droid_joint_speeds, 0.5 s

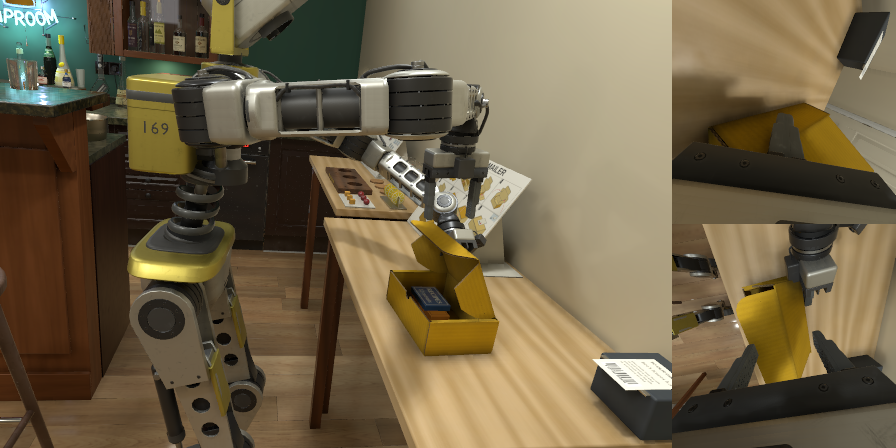R joints 100 22 -95 88 96 -87 -34, 479 -59 233, 7 1 -100, 98 18 7, 77. L joints 70 20 -98 61 130 -35 22, 553 -26 54, 14 -75 -64, 12 -63 77, 0. Torso joints 462. Base. Camera 200 -930 480, 7 95 -32, 99 -4 11

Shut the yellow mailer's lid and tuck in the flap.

[-0.09, 0.03, -0.04, 0.10, -0.09, 0.08, 0.06, 0.33, 0.00, -0.02, 0.01, -0.04, 0.01, -0.04, -0.02, 1.00, 0.000, 0.000, 0.000, 0.000]
